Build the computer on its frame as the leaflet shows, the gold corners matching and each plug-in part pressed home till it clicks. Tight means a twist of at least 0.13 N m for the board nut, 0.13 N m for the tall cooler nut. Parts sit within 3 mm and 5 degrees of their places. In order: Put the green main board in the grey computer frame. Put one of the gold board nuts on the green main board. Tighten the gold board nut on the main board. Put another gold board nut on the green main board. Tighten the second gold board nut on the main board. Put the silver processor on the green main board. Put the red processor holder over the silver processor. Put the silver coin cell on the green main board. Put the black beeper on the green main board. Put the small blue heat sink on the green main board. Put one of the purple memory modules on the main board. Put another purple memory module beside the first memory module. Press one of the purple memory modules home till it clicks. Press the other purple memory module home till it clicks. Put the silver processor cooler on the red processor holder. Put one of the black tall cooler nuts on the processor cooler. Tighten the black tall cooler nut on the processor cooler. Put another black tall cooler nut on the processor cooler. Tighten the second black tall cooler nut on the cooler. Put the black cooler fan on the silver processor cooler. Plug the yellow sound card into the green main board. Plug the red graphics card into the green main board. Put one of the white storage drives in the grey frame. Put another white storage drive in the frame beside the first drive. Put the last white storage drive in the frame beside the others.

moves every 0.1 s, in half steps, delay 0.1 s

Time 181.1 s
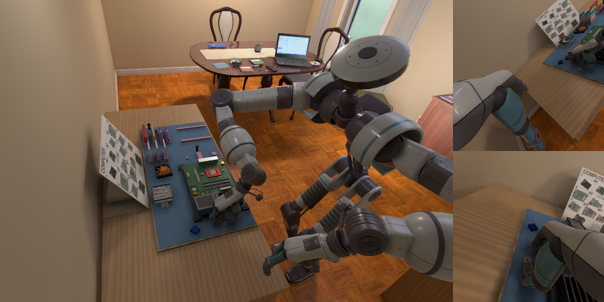C539 R519733414504598480402500482012t524535633i526581636m509554593e510656539 L565677341500600499600500500119t522514652i530370654m506370654e702611318

R500506500
R500504500
hold
hold
Rt500503500i501496500
Rt500504500i501495500
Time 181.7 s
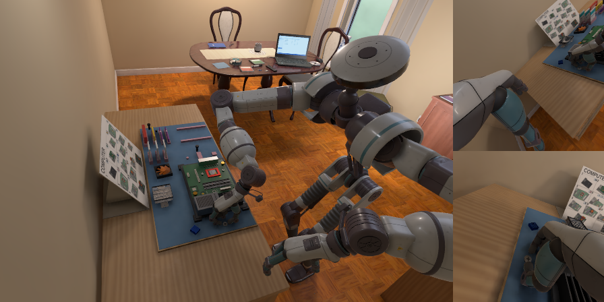C539 R519734414503598479402500482011t524536633i526580636m509554593e510656539 L565677341500600499600500500119t522514652i530370654m506370654e702611318

Ri501495500
Rt500503500i500495500
Ri500495500
Rt499503500i500495500
Rt500499500i500499500
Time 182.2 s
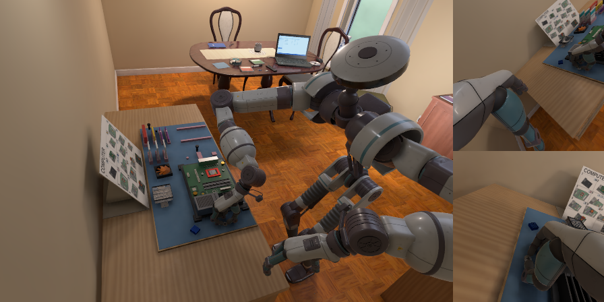C539 R519734414503598479402500482003t524540634i527573636m509554593e510656539 L565677341500600499600500500119t522514652i530370654m506370654e702611318

Rt500501499i500498498m500500499
Rt501503498i501496497m500500497
Rt501505497i501495497m500499496
Rm500500496
Rt500506498i501494498m500500496
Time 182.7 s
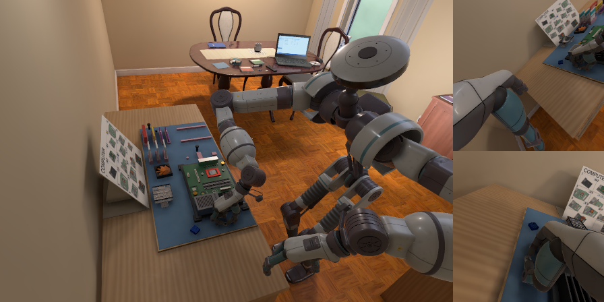C539 R519734414503598479402500482003t524539633i527572635m509554589e510656539 L565677341500600499600500500119t522514652i530370654m506370654e702611318

Rm500500496
Rm500500496
Ri501494497m500500496
hold
Rm500500496
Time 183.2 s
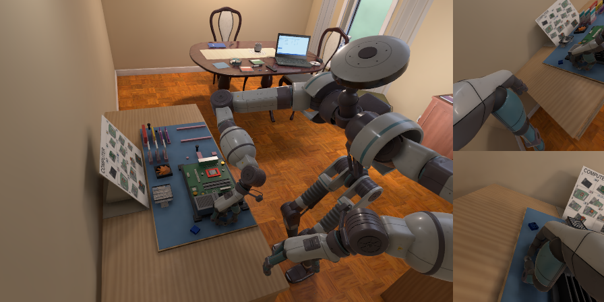C539 R519734414503598479402500482003t524539633i527572636m509554583e510656539 L565677341500600499600500500119t522514652i530370654m506370654e702611318

R500498500
R500490500
R500480500m500502498
R500470500e496476500
R500460500
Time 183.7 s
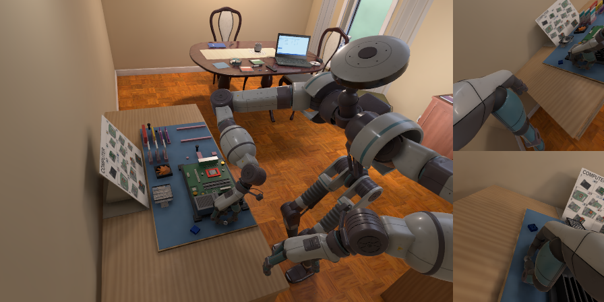C539 R519730414503598479402500482004t524539633i527572636m509556579e509654539 L565677341500600499600500500119t522514652i530370654m506370654e702611318

R500450500
R495450508502502499500
R484446523502506499500e495464522
R465452549500512500500e500464548
R444460579500522500500e506470575
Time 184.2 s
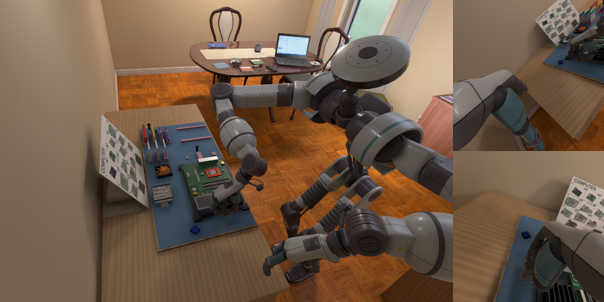C539 R515717419503598480401500487004t524539633i527572636m509556579e508646544 L565677341500600499600500500119t522514652i530370654m506370654e702611318

R429472601500528500500e514478591
R426484607500530500500e519484592
R428496599500528500500e521490584
R436510589502526499500e521498570
R451518568502520499500e517504549
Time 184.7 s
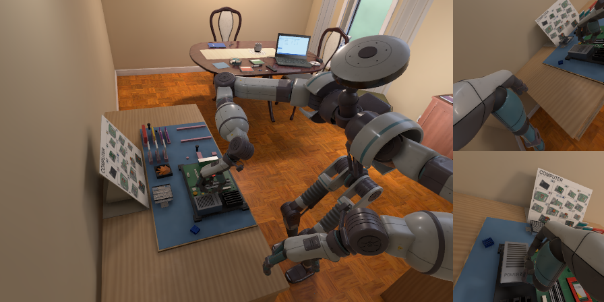C539 R497714444498598479401500511004t524539633i527572636m509556579e513643566 L565677341500600499600500500119t522514652i530370654m506370654e702611318

R467524545502514499500e512508533
R483534525e507514515
R492536510501502502500e504516502
R498536501e501516497
R502532499e500514496
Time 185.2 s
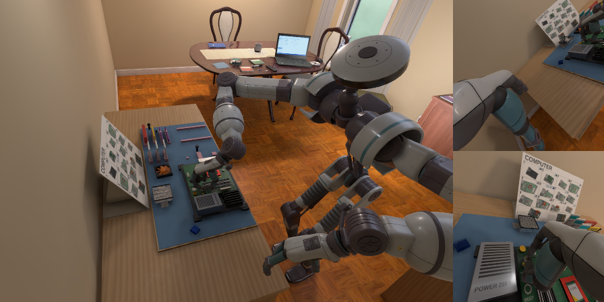C539 R492722451497598480402501517004t524539633i527572636m509556579e515646571 L565677341500600499600500500119t522514652i530370654m506370654e702611318

R502524499
R500510500
hold
hold
hold
R500504500
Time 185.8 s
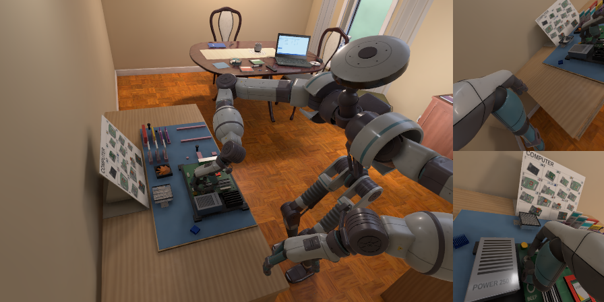C539 R492725451497598480402500517004t524539633i527572636m509556579e515648570 L565677341500600499600500500119t522514652i530370654m506370654e702611318

R500506500500502500500
R500508500
R500506500t502506498
R500504500
R500504500
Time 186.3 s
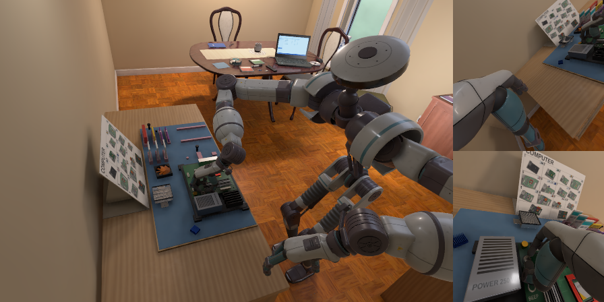C539 R492727451496598480402500518004t525539634i527572636m509556579e515649570 L565677341500600499600500500119t522514652i530370654m506370654e702611318

hold
R500504500
hold
hold
Rt500505498i501495498
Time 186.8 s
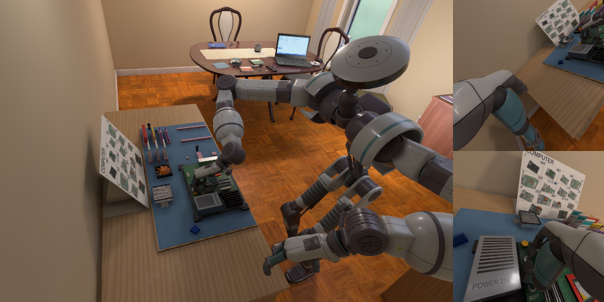C539 R492727451496598480402500518004t525539633i527572636m509556579e515649570 L565677341500600499600500500119t522514652i530370654m506370654e702611318

Rt500502499i500498499
Rt500499500i500501500
hold
Rt500498500i500502500
hold
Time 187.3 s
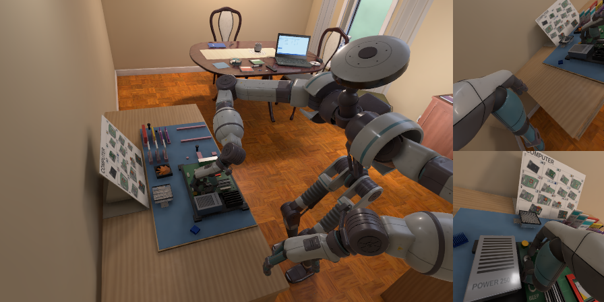C539 R492727451496598480402500518005t525539633i527573636m509556579e515649570 L565677341500600499600500500119t522514652i530370654m506370654e702611318

Rt500496500i499504500
Rt500495500i499504500
Ri499504500
Rt500500501m500499502
R499498498t500503501m500499507
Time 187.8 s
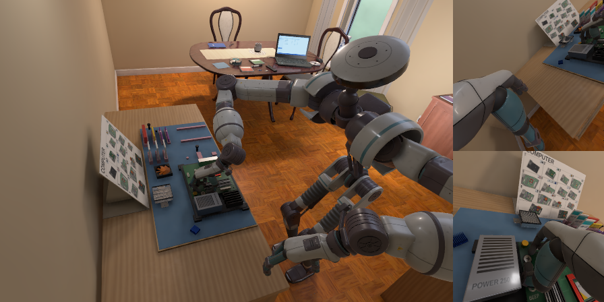C539 R492727451496598480402500518012t525534633i526578636m509556579e515649570 L565677341500600499600500500119t522514652i530370654m506370654e702611318

R500488500t500504500
R500480500m500500507
R500484500m500500506
Rt499501500m500499506
hold
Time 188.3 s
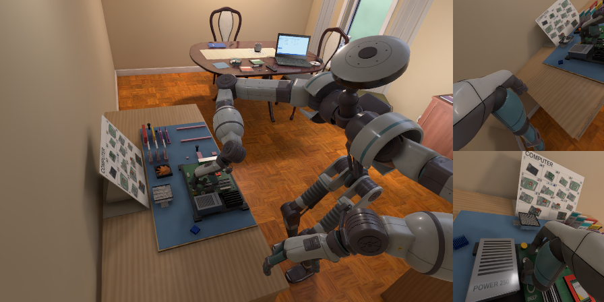C539 R492724451496598480402500518008t525538633i526578636m509554590e515648570 L565677341500600499600500500119t522514652i530370654m506370654e702611318

R500500500m499500503
Rt500501500i500498500
R500500500503500501500t500505500i501495500
R502500499506500498500i501495500
R502500496511500498500t500504500i501494500
R501500497511500498500t500503500i500494500
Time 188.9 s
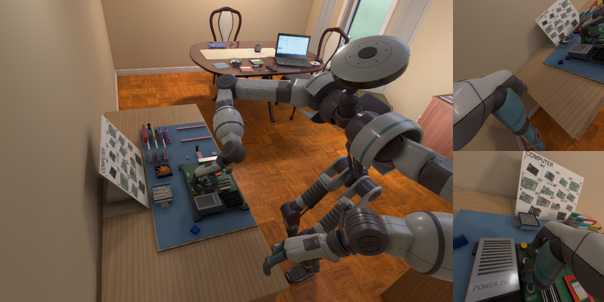C539 R492724451497598482402500518001t524542633i527573636m508554593e514647568 L565676341500600499600500500119t522514652i530370654m506370654e702611318

R499504498t500503500i500494500
R500506500t500504500i501494500
R501508502t500504500e499496498
R501508502t500504500
R500510500t500505499
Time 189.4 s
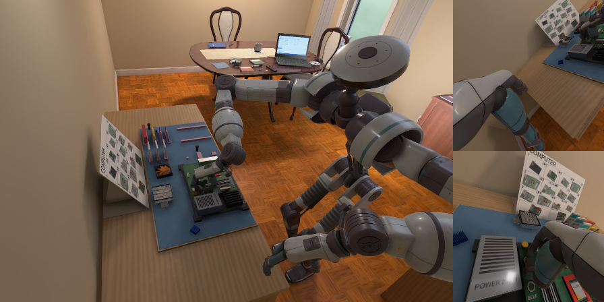C539 R492726451497599486402500518000t524547634i528566636m508554593e513647566 L565676341500600499600500500119t522514652i530370654m506370654e702611318

R501514497t500501499i500498499
R500516500t500503498i500496498m500500498
R500518500t501504498i501494497m501499496
R500524500t501505498
R502528499m500500496
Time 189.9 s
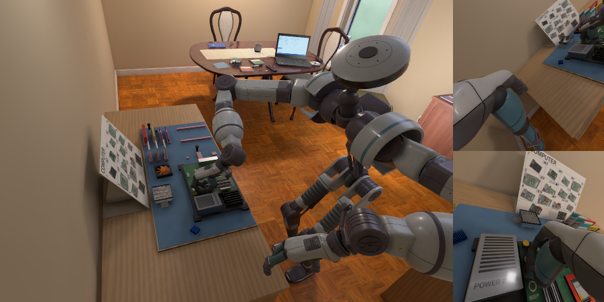C539 R492727450497599486402500519000t524549632i528564635m509554590e514648566 L565676341500600499600500500119t522514652i530370654m506370654e702611318

R502534499m500500496
R502540499m500500496
R502544499m500500496
R503550501m500500496
hold
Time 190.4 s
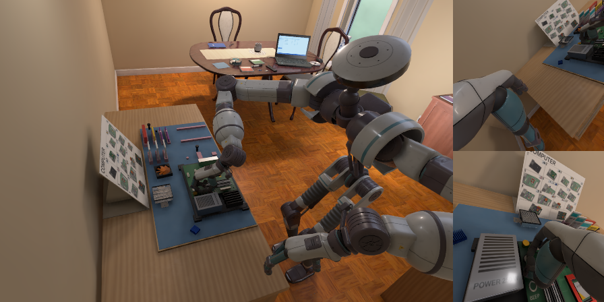C539 R492728450496599485402499519000t524549631i529565633m509554584e514649566 L565676341500600499600500500119t522514652i530370654m506370654e702611318

Rm500500496
hold
hold
R502542499t501504501i500496501m500501500
R502534499t501499502i499502502m500500506e498506494
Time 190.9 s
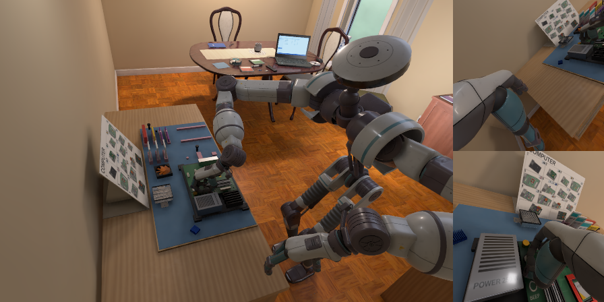C539 R492728450496599485402499519000t524549630i529565633m509554579e514649566 L566676341500600499600500500119t522514652i530370654m506370654e702611318

R502522499t500494503i498509503m500498509e497496495
R502508499t500492503i498511503m500498510e498496497
R500492500t501490504i498512504m500501507e499494498
R498478504t501490504i498512504m500502505e500488504
R491468515500502500500t501493503m500501502e503480515
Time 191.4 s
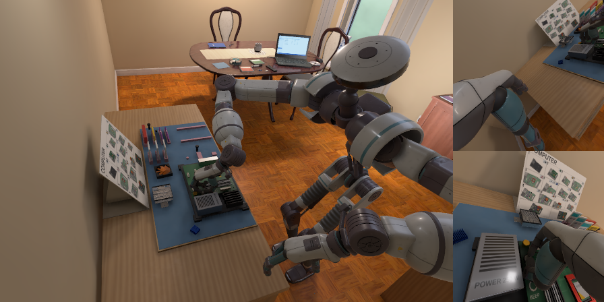C539 R492727450497599486402500518002t524542633i527575635m509553591e513647566 L565677341500600499600500500119t522514652i530370654m506370654e702611318

R480464535502506499500t500499501i500500499m500501501
R459470565502514499500t499502499i500497499
R441476593503520498500e525476567
R432482608503522498500e531476573
R430482609504522500500t500501500e531478566
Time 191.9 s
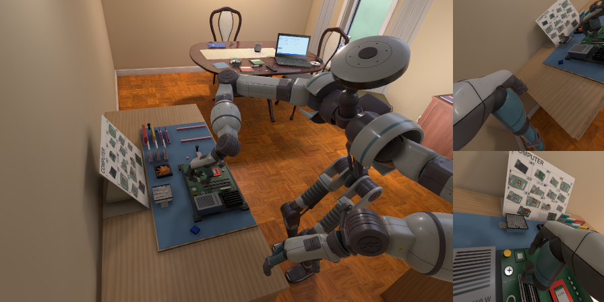C539 R483719466497599488404501529005t524540633i526576635m509555593e518641580 L565676341500600499600500500119t522514652i530370654m506370654e702611318

R431486607504524500500e530484561
R432490606504524500500e530486557
R432490606503522498500e531484556
R432490608504522500500e531486551
R432490608504522500500e528488544
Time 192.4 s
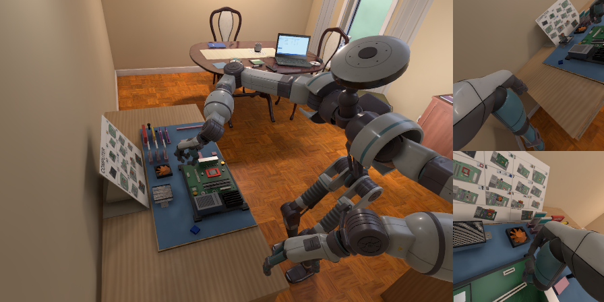C539 R465715493496600491412501547005t524540633i526576635m509555593e526637595 L565676341500600499600500500119t522514652i530370654m506370654e702611318

R432494606504524500500e524492537
R431496604503524498500e522496531
R432498606503522498500e519496526
R431498607504522500500e516494521
R432506608503522498500e513500516
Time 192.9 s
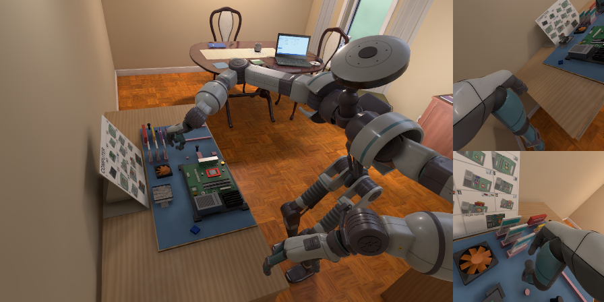C539 R446714521497600494423501564005t524540633i526576635m509555593e532636603 L565677341500600499600500500119t522514652i530370654m506370654e702611318

R431506607502524499500e509502511
R432510608503524498500e502500503
R434514607504522500500e500506500
R431514607504522500500e496506493
R431518607504522500500e487506484
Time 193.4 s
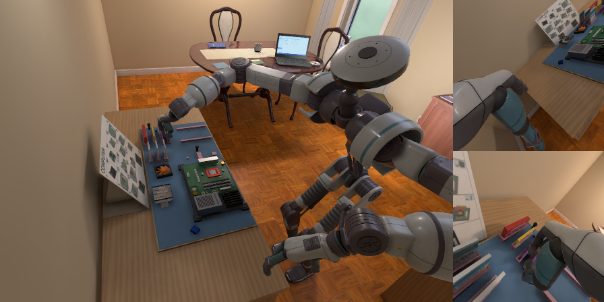C539 R429716549498600497438501579005t524540633i526576635m509555593e532636604 L565676341500600499600500500119t522514652i530370654m506370654e702611318

R431520604503522498500e483508478
R438524595502520499500e481512474
R446524582503518501500
R461524558503512501500
R477524534503508501500
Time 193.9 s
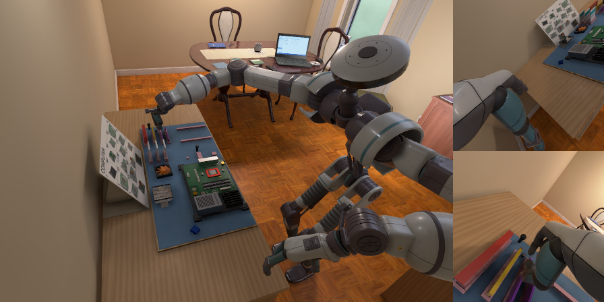C539 R413721574501600499453501588004t524540633i526576635m509555593e528639597 L565676341500600499600500500119t522514652i530370654m506370654e702611318

R488514515
hold
hold
hold
R502512499501502502500
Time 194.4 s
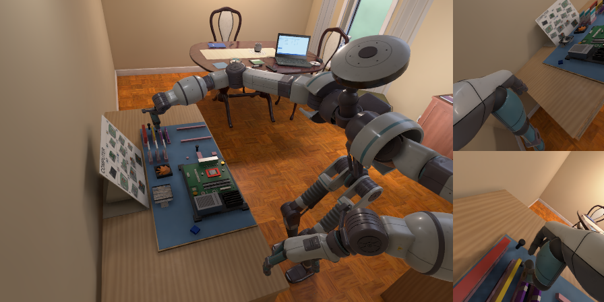C539 R410724577500600499455501590004t524540633i526576635m509555593e527640596 L565677341500600499600500500119t522514652i530370654m506370654e702611318

R502524499501504502500
R501528497
R501524497
R500518500
R501516502
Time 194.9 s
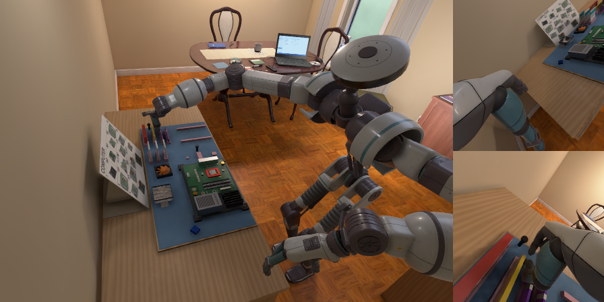C539 R411729576500600500457500590004t524540633i526576635m509555593e527643595 L565677341500600499600500500119t522514652i530370654m506370654e702611318

R500510500
R500508500
R500504500
hold
hold
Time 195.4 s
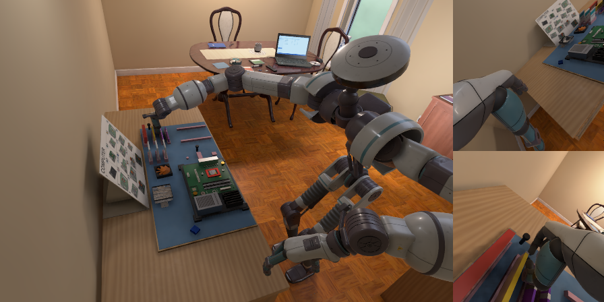C539 R411731577499600500457500590004t524541633i526576635m509555593e526644594 L565677341500600499600500500119t522514652i530370654m506370654e702611318

hold
Rt500503500i500497500
Rt500504500i501495500
Rt500504500
Rt500504500i501495500
Rt500504500i500495500
Ri500495500
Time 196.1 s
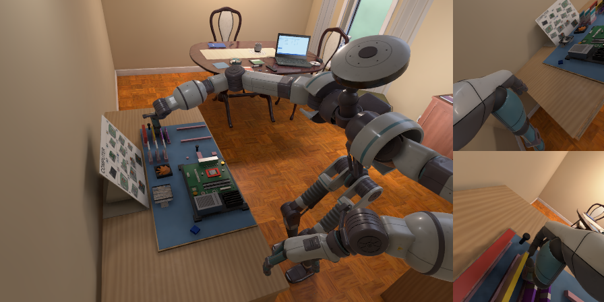C539 R411731577499600500457500590000t524545634i527570636m509555593e526644594 L565677341500600499600500500119t522514652i530370654m506370654e702611318

Rt500500499i500499499
Rt501503497i501497497m500500498
Rt501505496i501495496m500499496
hold
Rt500506497m500500496
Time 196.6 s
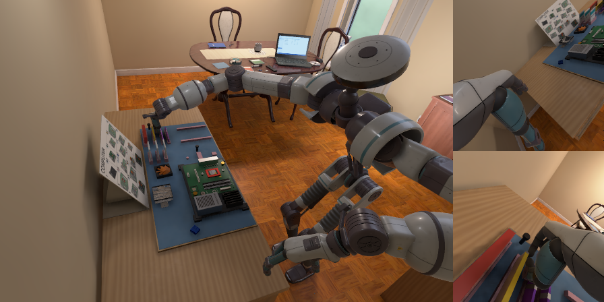C539 R411731577499600500457500590000t524544633i527570635m509554590e526644594 L565677341500600499600500500119t522514652i530370654m506370654e702611318

Rm500500496
Rm500500496
hold
Rm500500496
hold
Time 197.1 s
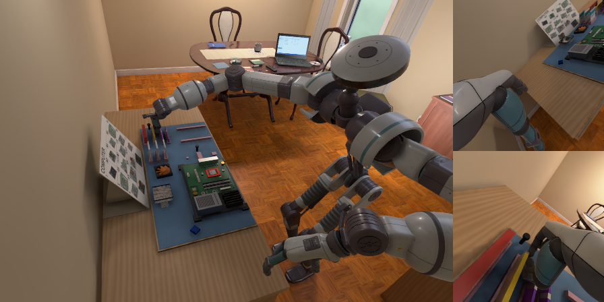C539 R411731577499600500457500590000t524544633i527570635m509554585e526644594 L565677341500600499600500500119t522514652i530370654m506370654e702611318

Rm500500496
R500498500
R500496500m500501498
R500492500
R500490500
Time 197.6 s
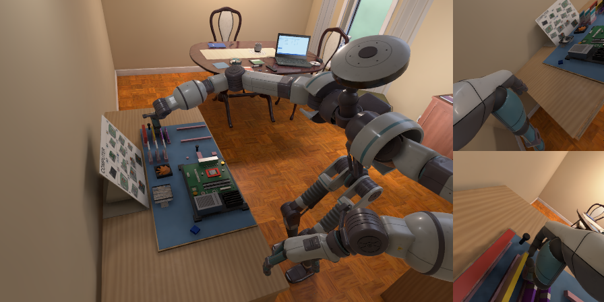C539 R411731577499600500457500590000t524545633i527570635m509555580e527644594 L565677341500600499600500500119t522514652i530370654m506370654e702611318

R500486500
R500484500e499486503
R500482500
R500480500
R500476500
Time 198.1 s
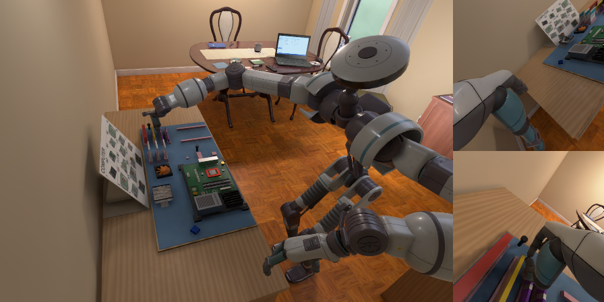C539 R411727577499600500457500590000t524545633i527570635m509555579e527641595 L565677341500600499600500500119t522514652i530370654m506370654e702611318

R500474500
R500474500
R500476500
R500482500
hold
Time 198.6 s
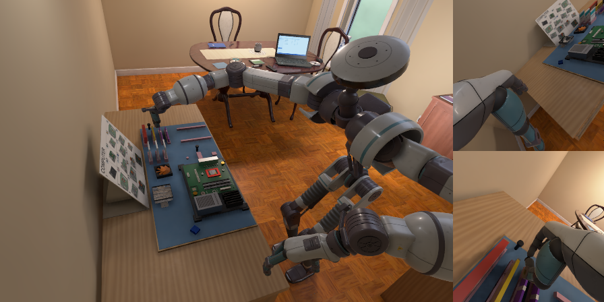C539 R411720577499600500457500590000t524545633i527570635m509555579e527639597 L565677341500600499600500500119t522514652i530370654m506370654e702611318

hold
hold
R511498484500496500500
R525494465500492500500
R549490435500486500500e515488524
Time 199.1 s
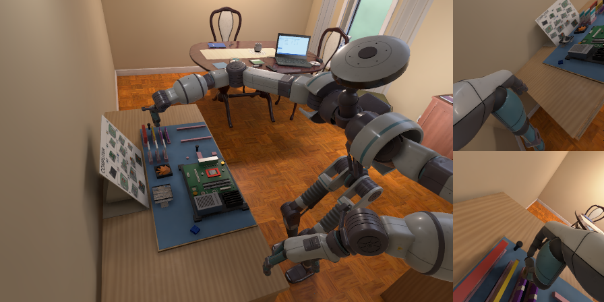C539 R412720574499600500455500589000t524545633i527570635m509555579e528639598 L564677341500600499600500500119t522514652i530370654m506370654e702611318

R569488412500482500500e522484531
R580486396499478498500e520486527
R580484396499476498500e517490522
R579482394499476498500e513494516
R580482396499478498500e504490507
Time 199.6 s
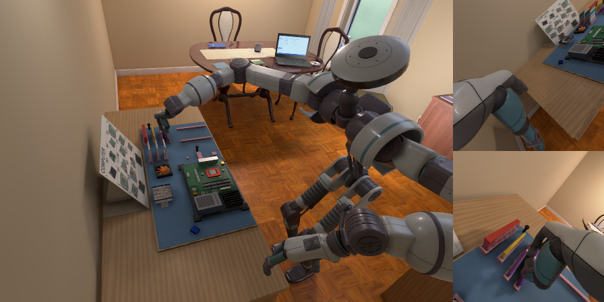C539 R430716551498600500440499580000t524545633i527570635m509555579e533636605 L565677341500600499600500500119t522514652i530370654m506370654e702611318

R580482396501478497500
R579480394499476498500
R581478393498476497500e492494491
R581480393498476497500e486492483
R579482394501476497500e481496474
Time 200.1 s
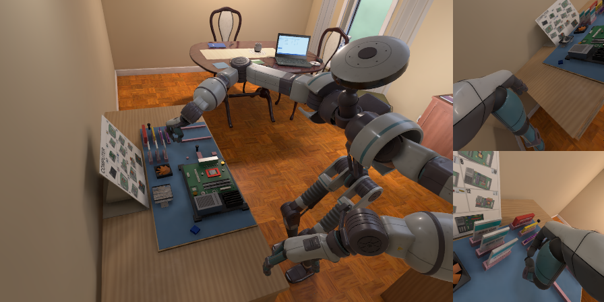C539 R452711525499600500425499566000t524545633i527570635m509555579e532634603 L565677341500600499600500500119t522514652i530370654m506370654e702611318

R577482395499478498500e478496469
R579490394499478498500e472498461
R579490394499476498500e470500457
R579494394501476497500e466502451
R580500396501476497500e464504445
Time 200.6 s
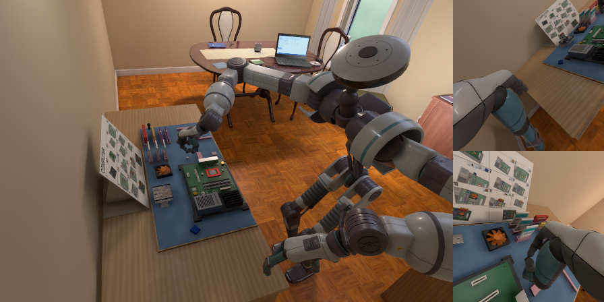C539 R472707497499600500413499549000t524545633i527570635m509555579e525634593 L565677341500600499600500500119t522514652i530370654m506370654e702611318

R579506394499478498500e462506434
R579516394499478498500e462516427
R579530397499478498500e463524421
R577540398499476498500e465526416
R571548407500478500500e468530418
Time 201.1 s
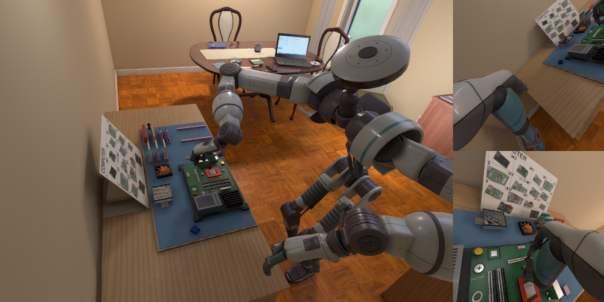C539 R493712470499600500405499530000t524545633i527570635m509555579e515638574 L565677341500600499600500500119t522514652i530370654m506370654e702611318

R562552419500482500500e476536425
R544546443499488498500e486530445
R527534464499492498500
R512518485
hold
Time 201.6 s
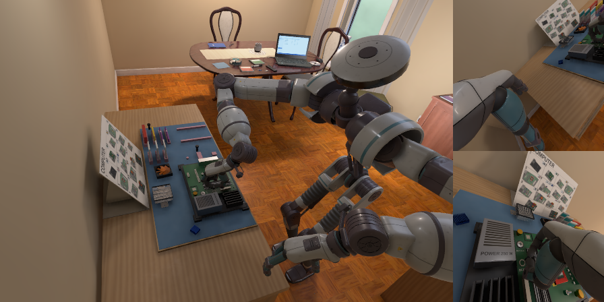C539 R506722454500600500402500518000t524545633i527570635m509555579e511645560 L565677341500600499600500500119t522514652i530370654m506370654e702611318

hold
hold
R500502500
R500506500
R500508500
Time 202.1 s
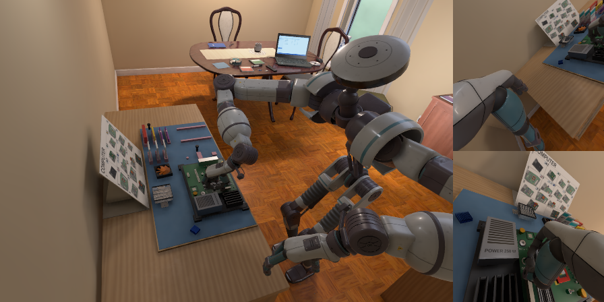C539 R506723455500600500402500518000t524545633i527570635m509555579e512645561 L565677341500600499600500500119t522514652i530370654m506370654e702611318

R498506501
R498504501
R500504500
R500504500
R500504500
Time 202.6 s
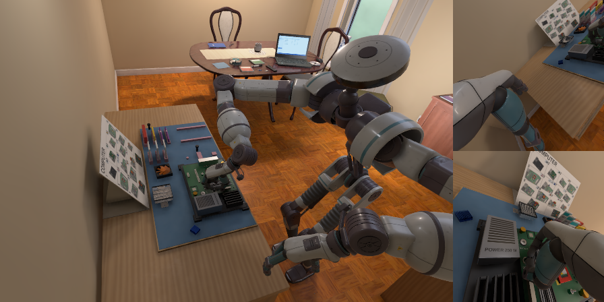C539 R506725455500600500402500518000t524545633i527570635m509555579e512646561 L565677341500600499600500500119t522514652i530370654m506370654e702611318

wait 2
Rt501504498i501496498m500501499
Rt500501499i500499499m500500499
Rt500499500i500501500m500499500
Rm500499501
Rt500499500i500502500
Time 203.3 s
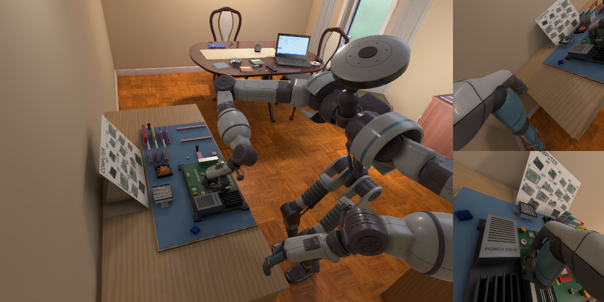C539 R506725455500600500402500518000t524544633i527570635m509555579e512646561 L565677341500600499600500500119t522514652i530370654m506370654e702611318

Rt500497500i499504500m500500505
Rt500498500m500500507
Rm500499509
R500498500m500500507
R500488500m500500506
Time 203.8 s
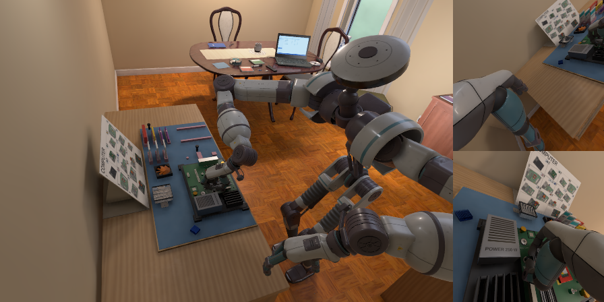C539 R506725455500600500402500518002t524542633i527574635m509554588e512646561 L565677341500600499600500500119t522514652i530370654m506370654e702611318

R500478500
R500480500
hold
hold
hold
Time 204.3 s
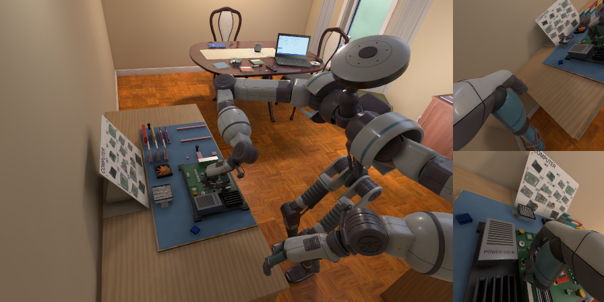C539 R506722455500600500402500518002t524542633i527574635m509554592e512645561 L565677341500600499600500500119t522514652i530370654m506370654e702611318

Rt500504500i500497500
R499502498t500505500i500495500
R501504497
R502504499t500504500i500495500
R500504500t500503500i500495500
R500506500t500503500e498496501
